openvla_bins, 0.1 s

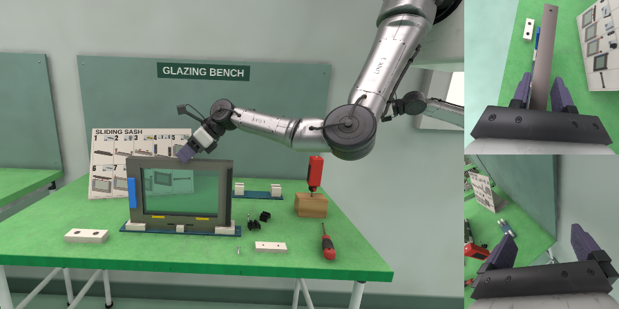R 575 -174 1056, -77 16 61, 59 -19 79, 94. L -143 -1 731, -74 65 19, 1 -26 96, 37. Base. Camera 455, 4 -96 -26

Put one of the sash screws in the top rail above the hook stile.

128 128 128 128 128 128 255 134 115 122 128 122 126 86 128 128 128
